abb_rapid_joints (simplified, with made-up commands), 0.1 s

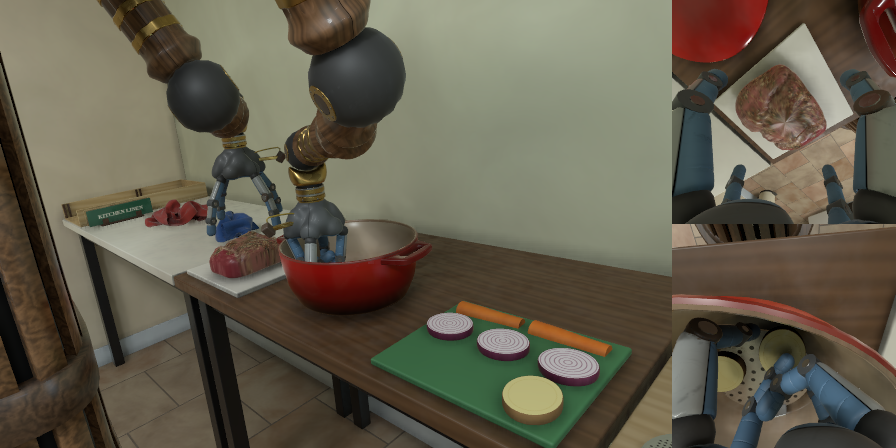R joints 6 28 -83 74 28 -79 25, 456 146 39, 0 0 -100, 70 71 0, 88, tips 0 -58 178, -25 0 114, 0 49 179, 6 0 165. L joints -57 32 114 109 -29 -93 39, 441 438 144, 0 0 -100, 23 -97 0, 195, tips 0 110 179, 110 0 179, 0 -110 179, -110 0 179. Torso joints 649. Base. Camera -51 -647 416, 56 79 -26, 79 -60 -11
T_ROB_R: MoveAbsJ [6.3,28.0,-82.9,74.3,28.1,-79.4,24.5], v10, fine, tool0;
T_ROB_R: g_MoveTo 87.8;
T_ROB_R: Set_thumb [0.0,-58.1,177.9];
T_ROB_R: Set_index [-25.2,0.0,114.0];
T_ROB_R: Set_middle [0.0,49.3,179.0];
T_ROB_R: Set_ring [6.5,0.0,164.8];
T_ROB_L: MoveAbsJ [-56.6,32.3,114.5,108.6,-29.2,-93.2,39.5], v10, fine, tool0;
T_ROB_L: g_MoveTo 195.4;
T_ROB_L: Set_thumb [0.0,109.7,178.8];
T_ROB_L: Set_index [109.8,0.0,178.8];
T_ROB_L: Set_middle [0.0,-109.8,178.8];
T_ROB_L: Set_ring [-109.8,0.0,178.8];
Set_torso [649.5];
Set_base [0.0,0.0,0.0];

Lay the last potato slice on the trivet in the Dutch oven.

T_ROB_R: MoveAbsJ [6.8,27.9,-83.0,75.3,28.0,-80.2,24.6], v40, fine, tool0;
T_ROB_R: g_MoveTo 90.0;
T_ROB_R: Set_thumb [0.0,-59.3,178.6];
T_ROB_R: Set_index [-25.5,0.0,113.5];
T_ROB_R: Set_middle [0.0,49.8,179.1];
T_ROB_R: Set_ring [6.9,0.0,164.6];
Set_base [0.0,-0.1,0.0];
